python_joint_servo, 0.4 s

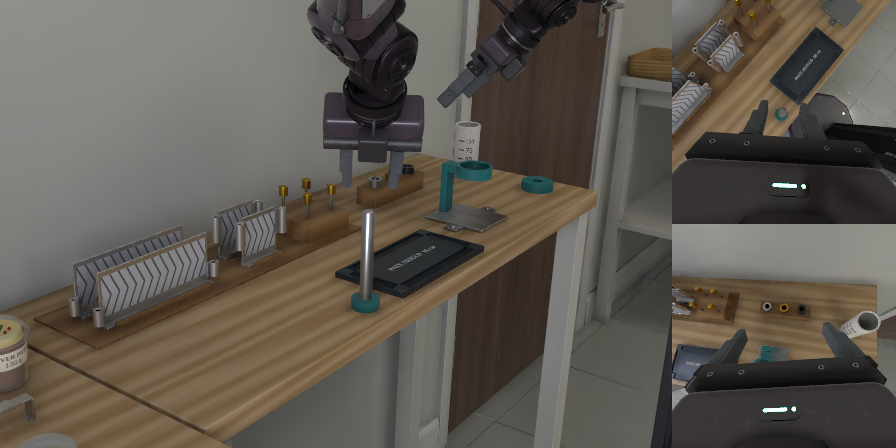R joints -23 75 -21 122 -8 -29 -105, 423 -277 191, 63 17 -76, 19 -98 -5, 110. L joints -17 74 -35 132 -22 -25 -135, 296 155 176, 32 -45 -83, -82 -58 0, 45. Torso joints 917. Base. Camera -309 1037 503, 56 -75 -34, -80 -60 2
right.servo_j([-0.403, 1.311, -0.374, 2.135, -0.144, -0.514, -1.840])
right.gripper.move(0.110)
left.servo_j([-0.293, 1.294, -0.619, 2.295, -0.377, -0.439, -2.361])
left.gripper.move(0.045)
torso.move(0.917)
base.move(0.000, 0.000, 0.000)

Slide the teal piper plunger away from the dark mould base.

right.servo_j([-0.275, 1.205, -0.354, 2.093, -0.365, -0.724, -1.659])
left.servo_j([-0.279, 1.256, -0.634, 2.278, -0.397, -0.461, -2.374])
